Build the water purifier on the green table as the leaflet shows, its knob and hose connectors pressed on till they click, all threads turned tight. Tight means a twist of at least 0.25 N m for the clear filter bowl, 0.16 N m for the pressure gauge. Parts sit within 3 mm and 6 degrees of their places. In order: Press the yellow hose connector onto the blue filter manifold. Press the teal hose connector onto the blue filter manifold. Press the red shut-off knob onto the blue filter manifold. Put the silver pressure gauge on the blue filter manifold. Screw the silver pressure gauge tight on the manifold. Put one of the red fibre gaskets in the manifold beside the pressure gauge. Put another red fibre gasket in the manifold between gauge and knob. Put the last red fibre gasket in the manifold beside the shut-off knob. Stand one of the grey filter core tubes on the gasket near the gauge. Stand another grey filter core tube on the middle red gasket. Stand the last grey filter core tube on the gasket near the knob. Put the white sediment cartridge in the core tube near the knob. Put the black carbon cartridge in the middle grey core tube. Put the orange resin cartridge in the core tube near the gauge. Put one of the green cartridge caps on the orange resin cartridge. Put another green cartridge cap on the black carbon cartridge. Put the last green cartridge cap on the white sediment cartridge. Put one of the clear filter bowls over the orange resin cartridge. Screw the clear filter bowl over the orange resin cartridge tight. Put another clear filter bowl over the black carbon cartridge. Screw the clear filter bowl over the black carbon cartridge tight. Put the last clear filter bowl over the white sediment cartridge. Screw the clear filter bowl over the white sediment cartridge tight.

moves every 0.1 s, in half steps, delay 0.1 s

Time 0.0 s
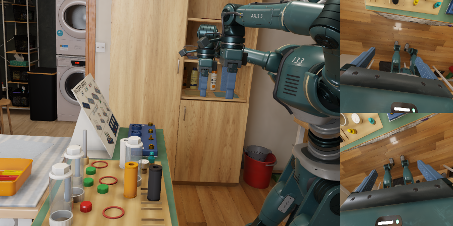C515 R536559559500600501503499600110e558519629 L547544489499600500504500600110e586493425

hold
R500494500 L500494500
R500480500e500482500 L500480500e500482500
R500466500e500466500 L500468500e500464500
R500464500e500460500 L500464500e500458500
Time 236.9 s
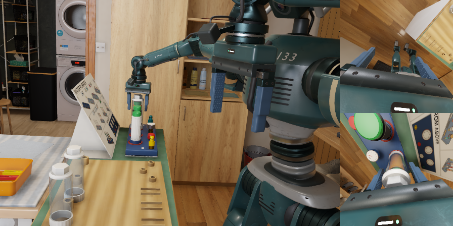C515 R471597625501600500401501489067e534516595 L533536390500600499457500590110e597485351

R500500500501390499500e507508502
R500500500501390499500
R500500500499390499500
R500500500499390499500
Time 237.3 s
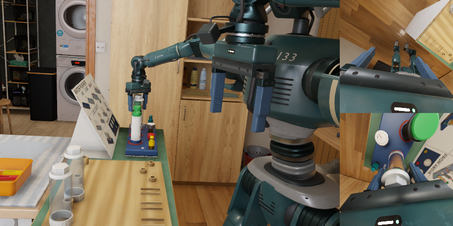C515 R471597625501600500448501415067e535517595 L533536390500600499457500590110e597485351

R500500500500390500500
R500500500500390500500
R500500500500390500500e507508502
R500500500500390500500
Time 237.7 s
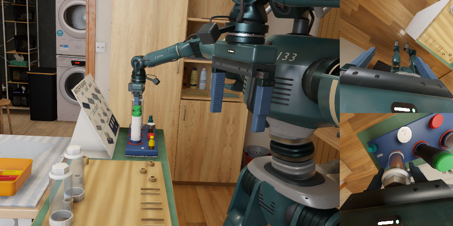C515 R471597625501600500516500401067e535517595 L533536390500600499457500590110e597485351

R500500500500390500500
R500500500501390499500
R500500500501390499500
R500500500499398499486
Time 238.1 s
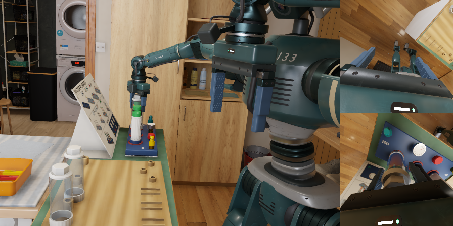C515 R471597625501600501583500444067e535518596 L533536390500600499457500590110e597485351

R500500500499436499500
R500500500500476500500
hold
R500500500500500500500
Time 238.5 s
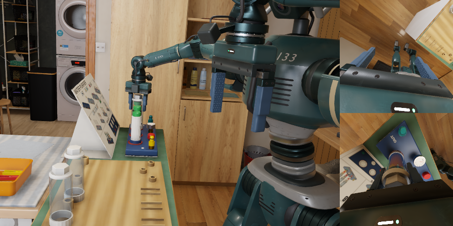C515 R471597625501600500595499469056e535518596 L533536390500600499457500590110e597485351

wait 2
R499500501500544500500
R499500501500588500500e500504500
R500500500501606501500
R500500500501608501500
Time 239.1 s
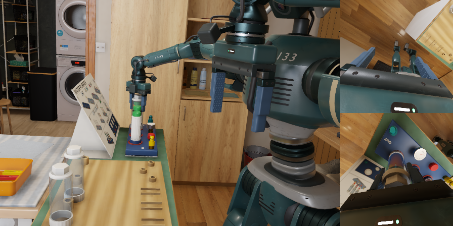C515 R471597625501600500568499427056e535518596 L533536390500600499457500590110e597485351

R500500500501608501500
R500500500501608501500
R500500500501608501500
R500500500501606501500e501502501
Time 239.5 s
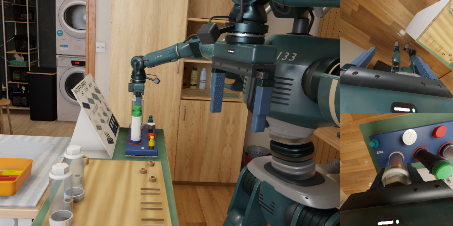C515 R471597625501600500486500401056e534517595 L533536390500600499457500590110e597485351

R500500500501606501500
R500500500501608501500
R500500500501608501500
R499500499501608501500
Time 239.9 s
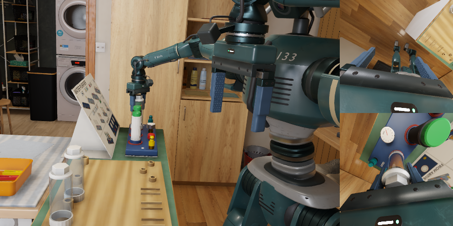C515 R471597626501600499426500432056e534517595 L533536390500600499457500590110e597485351

R499500499503608500500
R499500499503606500500
R499500499501608501500e501500501
R499500499501606501500
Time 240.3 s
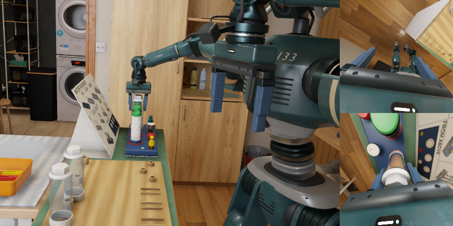C515 R471597626501600500401501515056e534516595 L533536390500600499457500590110e597485351

R499500499501588501500
R499500499501568501500
R499500501500562500500
R499500501500560500500
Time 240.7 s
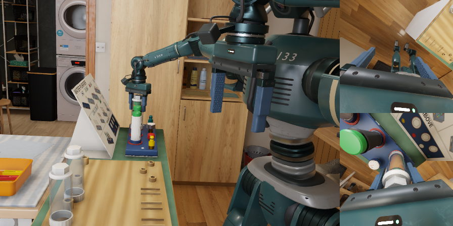C515 R471597625501600500417501556056e533515595 L533536390500600499457500590110e597485351

R500500500500560503500
R501500501499558501500
R501500501501538501506
hold
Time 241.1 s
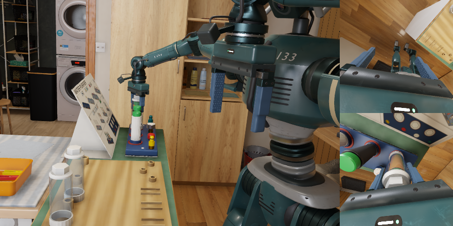C515 R471598625501600500442501581056e533515595 L533536390500600499457500590110e597485351

hold
R501500501
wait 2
R501500501500502500511
hold
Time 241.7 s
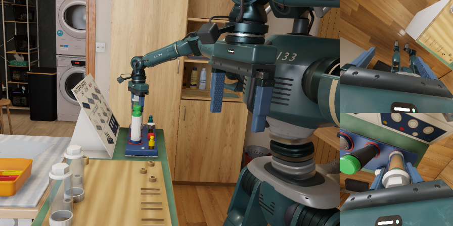C515 R471597625501600500443501582061e533515595 L533536390500600499457500590110e597485351

R500500500501500501500
hold
R500500500500474500500
R501500501500430500500e506508503
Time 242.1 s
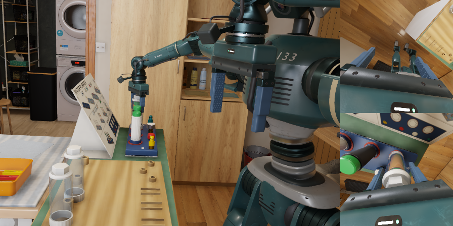C515 R471597625501600500438500578067e533514595 L533536390500600499457500590110e597485351

R500500500500400500500
R500500500500390500500
R500500500500412497486
R500500500500456500500
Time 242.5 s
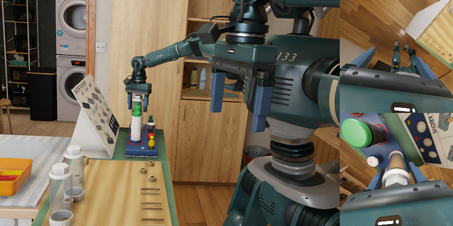C515 R471598625501600500402501518065e534516595 L533536390500600499457500590110e597485351

R499500499500488500500
hold
hold
hold
R499500501500522500500
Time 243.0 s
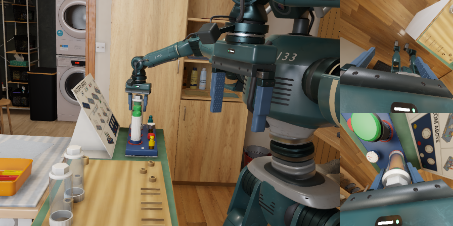C515 R471598625501600500401501514057e534516595 L533536390500600499457500590110e597485351

R499500501500546500500
R500500500500560500500
R499500499500562500500
R499500501501562501500
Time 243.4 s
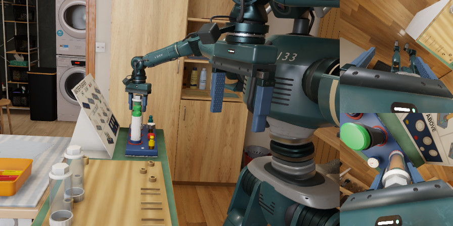C515 R471598625501600500412501547057e533515595 L533536390500600499457500590110e597485351

R500500503500562500500e500502500
R501500501500560500500
R501500501500556500500
R501500501501538501500
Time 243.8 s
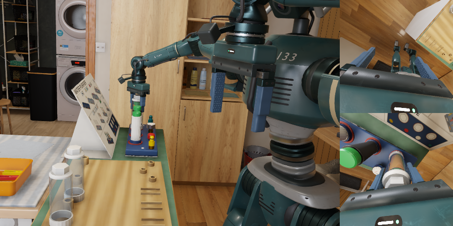C515 R471597625501600500438501578057e533515595 L533536390500600499457500590110e597485351

R501502501501516501500
hold
hold
R500500500501524501505
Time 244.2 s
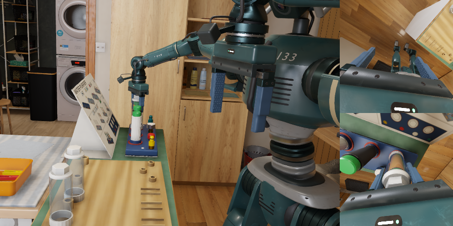C515 R471598625501600500443501582056e533515595 L533536390500600499457500590110e597485351

R500500500501548501500
R500500500501560501500
R501500501501560501500
R500500500501540501500
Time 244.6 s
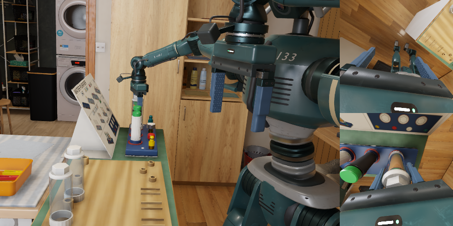C515 R471598625501600500477501597057e533514594 L533536390500600499457500590110e597485351

R500500500501518501500
R500500500
hold
R500500500501504501511
hold
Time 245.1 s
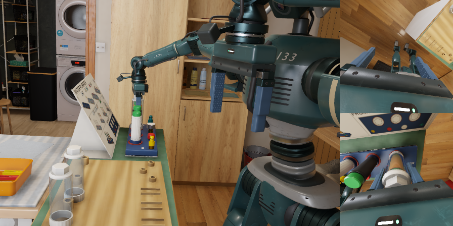C515 R471598625501600500481500598056e532514594 L533536390500600499457500590110e597485351

hold
hold
R500498500500500500500
R500486500500498500500e506502503
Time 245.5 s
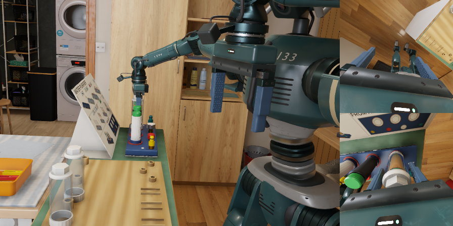C515 R471597625501600500482500598067e533514594 L533536390500600499457500590110e597485351

R499470501499496499500e510500502
R499448501
R500430500500498500500
R498414483500494500500
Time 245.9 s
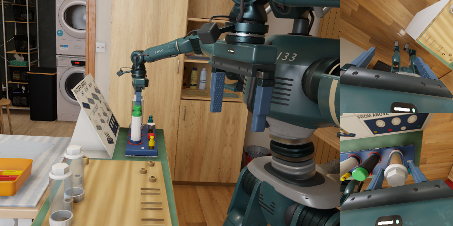C515 R471587625501600500480500598067e536512595 L533536390500600499457500590110e597485351

R493406463500486500500
R488432427500470500500
R480468396500456500500e514488501
R477492383499448499500e503500500
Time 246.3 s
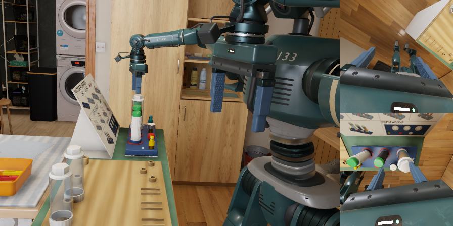C515 R468573611501600501460500592067e540507595 L533536390500600499457500590110e597485351

R478498384499446499500e494506500
R481502390499444499500e486512499
R480502396499444501500
R480500399499444501500
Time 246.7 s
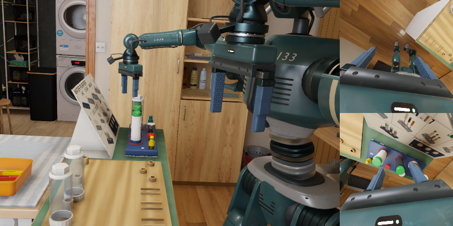C515 R463573585501600501424500564067e537509595 L533536390500600499457501590110e597485351

R482500400499446499500
R482500403499446499500
R481502406500446500503
R483502407499444501500
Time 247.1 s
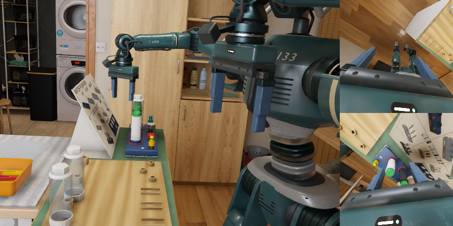C515 R460573564501600501404501529070e529514593 L533536390500600499457501590110e597485351

R483502407497444500500
R484504409500446500500
R483506410500446500500
R483508407500446500500
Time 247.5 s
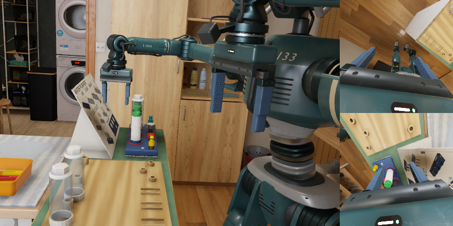C515 R456574545501600501401501488070e518524589 L533536390500600499457500590110e597485351

R481510409500446500500
R483512407500444500500
R483512407499444501500
R481512406499446501500e444536442
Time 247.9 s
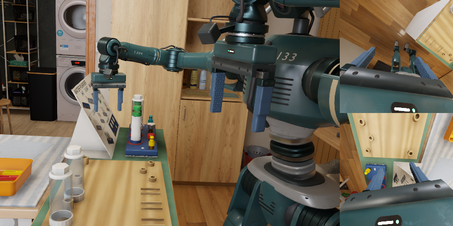C515 R453576528500600501412501453070e505535579 L533536390500600499457500590110e597485351

R481514406500446500500e445532437
R482514403500446500500e446526433
R482512400500446500500e449524427
R480512396500446500500e451522417
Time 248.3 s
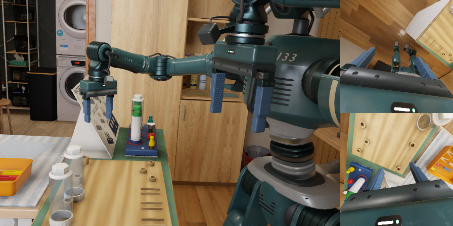C515 R448578507500600501437501422070e493540564 L533536390500600499457500590110e597485351

R481514393500446500500
R479514392499446501500
R481514393499450501500
R483512404499458501500
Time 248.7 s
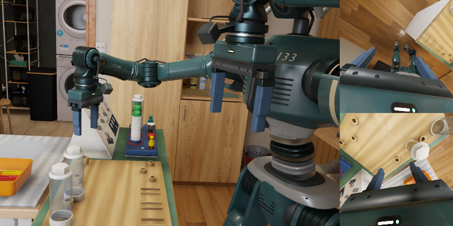C515 R444582481500600501476501403070e484544544 L533536390500600499457501590110e597485351

R486510423499468501500
R488506446500478500500
R492504464500486500500
R495502483
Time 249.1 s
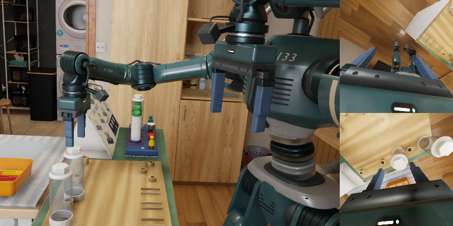C515 R441583471500600501491501400070e481543532 L533536390500600499457500590110e597485351

R499500496499498501500
R500500500
hold
R500502500
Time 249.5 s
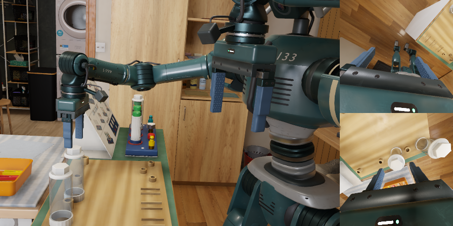C515 R441583470500600500491500400070e481543532 L533536390500600499457500590110e597485351

R501508501
R501518501
R501532501
R500544500
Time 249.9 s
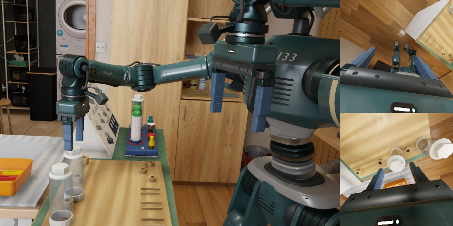C515 R441587471500600500491500400070e482545532 L533536390500600499457500590110e597485351

R500554500
R500560500
R500556500
R501548499
